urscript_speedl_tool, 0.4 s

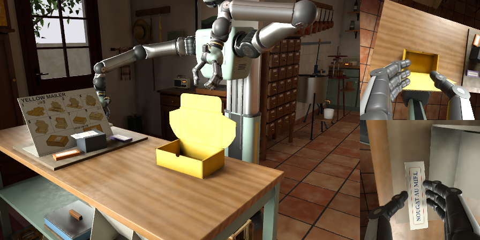R -485 438 1729, 1 98 -18, -58 -14 -80, 35, tips 0 -34 145, 23 15 146, 0 19 147, -23 18 147. L 89 155 1174, -34 91 -24, -80 -15 58, 40, tips 0 30 145, 23 -28 147, 0 -28 146, -23 -28 146. Base. Camera 510, -1 25 97, 100 3 0

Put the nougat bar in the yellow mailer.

speedl(in_tool([-0.087, 0.070, -0.075, -0.22, -0.23, 0.03]), a=5) # right
rq_move(214) # right
set_thumb([0.000, 0.008, -0.004]) # right
set_index([0.000, -0.003, 0.000]) # right
set_middle([0.000, -0.002, -0.002]) # right
set_ring([0.000, -0.006, -0.004]) # right
speedl(in_tool([0.000, 0.000, 0.000, 0.00, 0.00, 0.00]), a=5) # left
rq_move(173) # left
set_thumb([0.000, 0.000, 0.000]) # left
set_index([0.000, 0.000, 0.000]) # left
set_middle([0.000, 0.000, 0.000]) # left
set_ring([0.000, 0.000, 0.000]) # left
set_base([0.000, 0.000, 0.000])
